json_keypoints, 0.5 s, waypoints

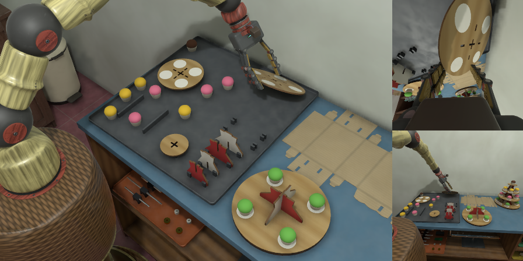R 765 -214 934, 4 -55 -84, 96 -22 19, 70. Base. Camera -144 -846 1899, 45 50 -74, 68 -73 -7
{"arm": {"points": [759.8, -148.4, 1034.5, 721.4, -204.0, 925.6, 807.8, -223.7, 942.6]}, "base": [0.0, 0.0, 0.000]}

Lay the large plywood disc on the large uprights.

{"arm": {"points": [767.1, -161.6, 1056.4, 733.9, -206.0, 940.9, 820.5, -224.4, 958.2]}}
